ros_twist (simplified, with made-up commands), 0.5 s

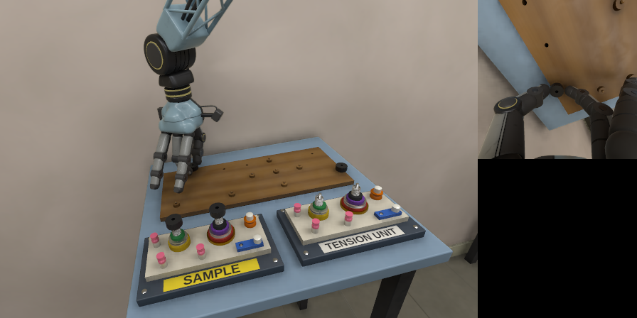R 837 -115 36, 0 0 -100, -45 89 0, 27, tips 0 -26 176, 30 122 160, 0 24 179, -30 124 157. Base. Camera 307 201 382, 64 -59 -50, -71 -70 -8

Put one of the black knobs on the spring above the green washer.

twist: {linear: {x: 0.000, y: 0.000, z: 0.000}, angular: {x: 0.00, y: 0.00, z: 0.00}}
gripper: {position: 0.006}
thumb: {thumb_x: 0.000, thumb_y: 0.007, thumb_z: -0.004}
index: {index_x: 0.000, index_y: -0.017, index_z: 0.015}
middle: {middle_x: 0.000, middle_y: -0.010, middle_z: -0.006}
ring: {ring_x: 0.000, ring_y: -0.016, ring_z: 0.013}
cmd_vel: {linear: {x: 0.000, y: 0.000}, angular: {z: 0.000}}
